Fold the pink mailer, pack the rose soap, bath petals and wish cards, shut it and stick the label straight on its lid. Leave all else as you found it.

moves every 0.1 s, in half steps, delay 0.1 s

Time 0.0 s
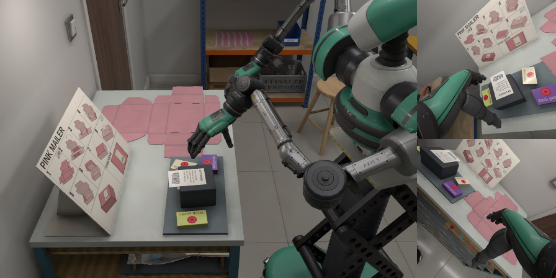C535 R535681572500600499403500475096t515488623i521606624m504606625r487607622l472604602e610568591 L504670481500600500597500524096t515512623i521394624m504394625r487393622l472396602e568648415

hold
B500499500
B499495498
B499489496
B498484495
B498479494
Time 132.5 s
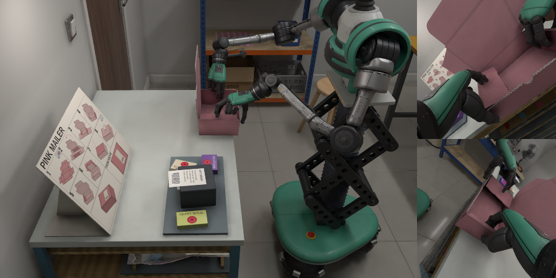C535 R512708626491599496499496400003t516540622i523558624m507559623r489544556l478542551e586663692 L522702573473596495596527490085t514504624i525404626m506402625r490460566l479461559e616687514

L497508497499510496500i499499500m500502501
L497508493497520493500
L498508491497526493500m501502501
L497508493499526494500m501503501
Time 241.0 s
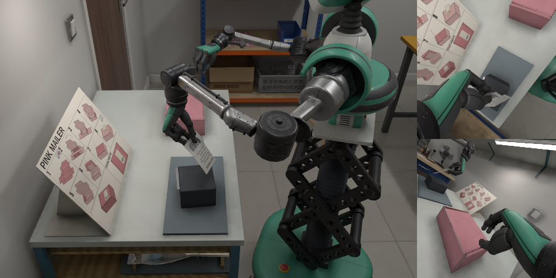C535 R493678625464583457449444435020t515529625i524564625m506565625r490540566l478539560e601666651 L490671491557578475572438469000t514458624i524449626m505447624r490457556l478459551e541631440

L527502525497538495500
L525500524497538495500
L523500524497538495500
L521500523497540495500
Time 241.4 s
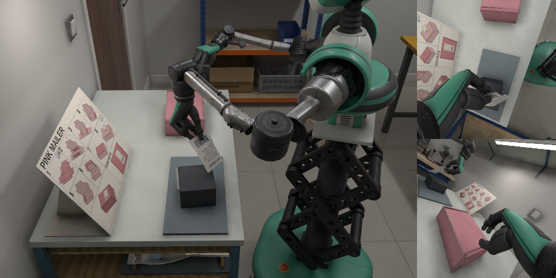C535 R493678625464583457449444435020t515529625i524564625m506565625r490540566l478539560e601666651 L495671496550576459559435453000t514458624i524449626m505447624r490457556l478459551e539632442

L520500521497538495500
L519502523497538495500
L517502522497538497500
L516500522495538497500
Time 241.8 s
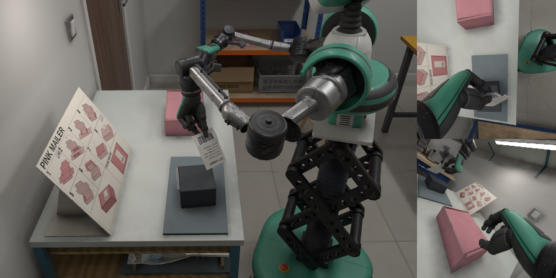C535 R493678625464583457449444435020t515529625i524564625m506565625r490540566l478539560e601666651 L499671500539573444542432440000t514458624i524449626m505447624r490457556l478459551e536634445

L512500521495538497500
L509500523497538497500
L507500524496538499500e483488519
L507500524494538499500e483486519
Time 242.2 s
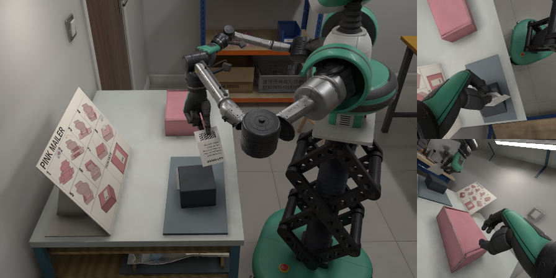C535 R493678625464583457449444435020t515529625i524564625m506565625r490540566l478539560e601666651 L501671504523571433523429433000t514458624i524449626m505447624r490457556l478459551e533635449

L507498524494540499500e483490521
L504500528496540499500e483490521
L500500527496538501500e483484521
L500500529496538501500e483480521
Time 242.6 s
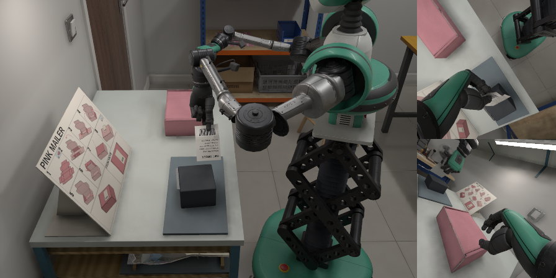C535 R493678625464583456449444435020t515529625i524564625m506565625r490540566l478539560e601665651 L501671510501568426501426432000t514458624i524449626m505447624r490457556l478459551e529632454

L499500531496538501500e482486525
L497500532496538501500e481484529
L494500534496538501500e484486525
L494498536496538501500e483488529
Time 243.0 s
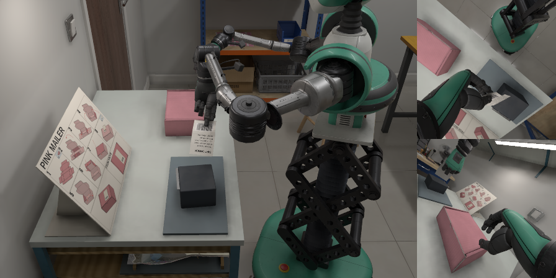C535 R493678625464583457449444435020t515529625i524564625m506565625r490540566l478539560e601666651 L500671515483565426485424437000t514458624i524449626m505447624r490457556l478459551e526629458

L495498538496538501500
L493500539495540503500
L492498543495540503500e484492533
L492498545495538503500e484478533
